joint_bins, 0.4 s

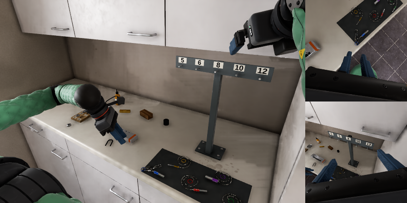R joints -3 79 68 119 -81 91 -1, 462 -616 545, 86 23 -47, 35 -92 20, 110. L joints 81 11 -72 131 -110 91 51, 457 -211 168, 22 -42 -88, -90 -44 -1, 25. Torso joints 633. Camera -22 -588 631, 79 40 -46, 43 -90 -4

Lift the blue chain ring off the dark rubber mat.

128 128 128 128 128 128 128 255 116 110 101 104 116 139 159 58 128
